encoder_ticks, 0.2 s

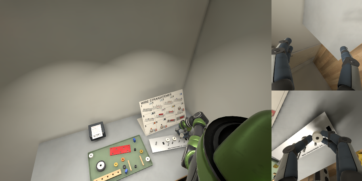R joints 60 26 56 39 -91 77, 397 -639 868, 0 0 -100, -76 -64 0, 21, tips 0 -19 145, 12 19 146, -12 19 147. L joints 10 -25 138 0 -105 0, 401 276 1037, 73 13 -67, -66 -12 -74, 126, tips 0 75 145, 12 -74 147, -12 -74 147. Torso joints 755. Base. Camera 106 -46 1771, 67 -39 -63, -51 -86 0
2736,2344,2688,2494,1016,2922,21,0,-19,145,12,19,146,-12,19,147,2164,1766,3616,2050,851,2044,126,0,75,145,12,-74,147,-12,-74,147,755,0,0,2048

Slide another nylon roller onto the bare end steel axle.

2736,2344,2677,2494,1025,2915,6,0,-11,143,12,13,144,-12,12,145,2165,1766,3616,2051,851,2043,126,0,75,145,12,-74,147,-12,-74,147,755,0,0,2048
